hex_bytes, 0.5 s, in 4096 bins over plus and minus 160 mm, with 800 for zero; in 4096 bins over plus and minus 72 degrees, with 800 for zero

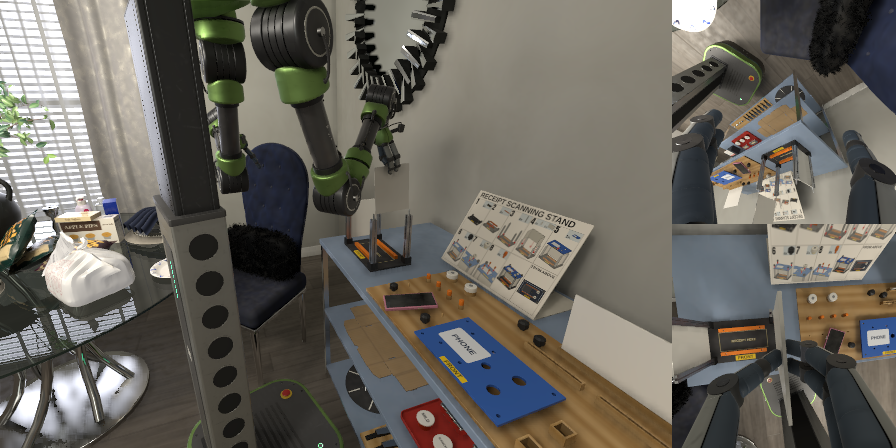R 184 207 1103, 33 94 -3, 32 -14 -94, 0, tips 0 -8 145, 12 7 146, -12 6 146. L -392 259 1439, 30 94 -15, 45 0 89, 126, tips 0 75 145, 12 -74 147, -12 -74 147. Base. Camera 582, -1 34 94, 100 2 0

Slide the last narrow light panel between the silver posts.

7EC7EE864800800800FFF800800800800800800800800800800800800800800800000800800800800800800800800800800800800
